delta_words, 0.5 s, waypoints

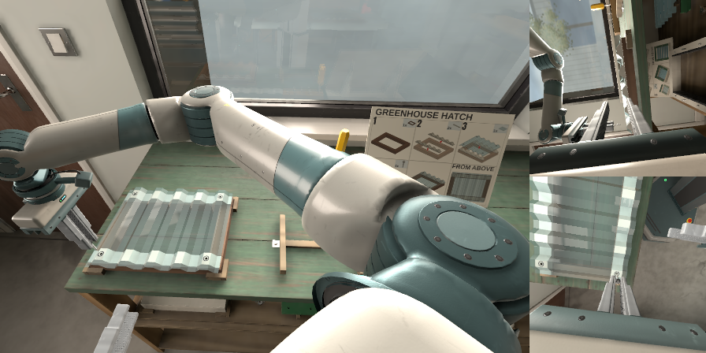R -426 525 318, 1 100 -4, -4 -4 -100, 11. L -293 576 170, 4 -1 100, 0 100 1, 40. Base. Head -45 44. Camera 643, 0 70 72, 100 0 0

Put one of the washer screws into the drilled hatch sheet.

R down 11 tipaway 0 close 11 L right 0 tipaway 0 B501500500 E500498
